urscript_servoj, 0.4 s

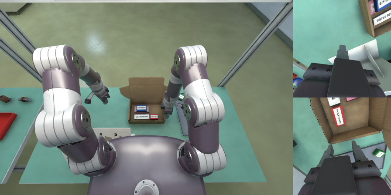R joints -10 46 12 122 -15 0 -61, 363 -134 115, 0 0 -100, 100 -6 0, 61. L joints 13 19 37 98 -1 27 -51, 399 271 202, -2 0 -100, -63 -77 1, 0. Torso joints 879. Base. Head 0 58. Camera 12 2 880, 53 0 -85, 0 -100 0
servoj([-0.1775, 0.7988, 0.2050, 2.1240, -0.2609, 0.0083, -1.0707]) # right
rq_move(91) # right
servoj([0.2281, 0.3267, 0.6418, 1.7187, -0.0220, 0.4757, -0.8951]) # left
rq_move(255) # left
set_torso([0.879])
set_base([0.000, 0.000, 0.0000])
set_head([0.0009, 1.0133])

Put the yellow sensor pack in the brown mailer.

servoj([0.2266, 0.6555, 0.4245, 2.0292, -0.4437, 0.0265, -1.1508]) # right
servoj([0.2280, 0.3262, 0.6419, 1.7192, -0.0236, 0.4752, -0.8937]) # left
set_head([0.0007, 1.0114])
